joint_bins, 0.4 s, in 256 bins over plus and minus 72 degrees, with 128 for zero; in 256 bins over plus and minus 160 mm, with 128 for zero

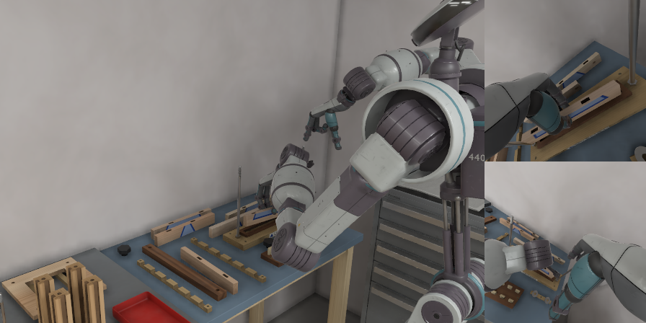R joints 121 61 -112 140 56 -74 86, 517 -177 375, 0 0 -100, 100 0 0, 83, tips 21 -14 152, 22 125 154, 8 55 93. L joints 42 6 -48 94 1 -92 44, 662 -90 87, -8 10 -99, -100 1 8, 13, tips 21 -41 153, 29 -75 154, 6 -76 154. Torso joints 556. Base. Camera -467 1262 894, 65 -68 -33, -72 -70 3

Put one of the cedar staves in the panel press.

128 128 128 128 128 128 128 178 128 128 128 128 128 128 128 128 128 129 127 128 126 128 129 128 0 128 128 128 128 128 128 128 128 128 128 128 128 128
